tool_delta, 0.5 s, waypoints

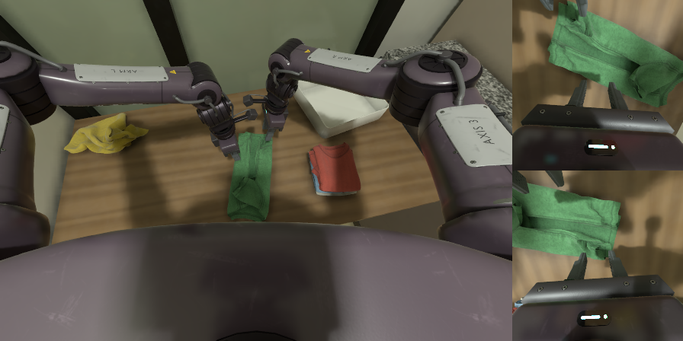R 39 604 443, -15 99 -3, -17 0 98, 41. L -69 592 356, 16 99 4, 24 0 -97, 40. Base. Head 0 64. Camera 671, 0 90 43, 100 0 0

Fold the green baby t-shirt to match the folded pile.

R500498502499502515491 L513459507497501519490 B500500500
